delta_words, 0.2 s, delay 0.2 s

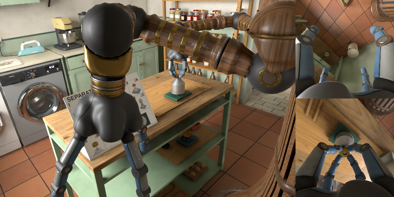R 165 506 1349, 0 100 0, -82 0 -57, 29, tips 0 -25 178, 24 0 179, 0 25 178, -25 0 179. L -105 335 359, -14 99 0, 69 10 72, 195, tips 0 110 179, 110 0 179, 0 -110 179, -110 0 179. Base. Camera 1491, -3 44 90, 100 6 0

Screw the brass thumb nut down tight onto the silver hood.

R down 1 cw 45 close 15t500510495i486499492m500486494r516499493 L up 1 tipaway 0 B500500500
